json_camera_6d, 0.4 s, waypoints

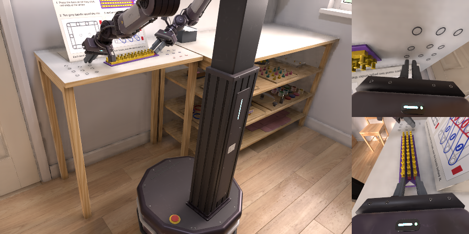R -111 -339 1340, -62 76 -22, -71 -40 58, 27. L -377 -246 1134, -64 41 65, -67 11 -73, 8. Base. Camera 1216, 7 -86 -51
{"right": {"position": [-0.111, -0.339, 1.340], "rotation": [-0.347, -0.516, -0.783, -0.707, -0.405, 0.580], "gripper": 0.027}, "left": {"position": [-0.377, -0.246, 1.134], "rotation": [0.368, 0.907, -0.205, -0.674, 0.109, -0.731], "gripper": 0.008}, "base": [0.000, 0.000, 0.000]}

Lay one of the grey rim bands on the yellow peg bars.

{"right": {"position": [-0.109, -0.329, 1.345], "rotation": [-0.369, -0.496, -0.786, -0.706, -0.400, 0.585], "gripper": 0.027}, "left": {"position": [-0.382, -0.237, 1.140], "rotation": [0.366, 0.906, -0.211, -0.672, 0.100, -0.734], "gripper": 0.009}, "base": [0.000, 0.000, 0.000]}
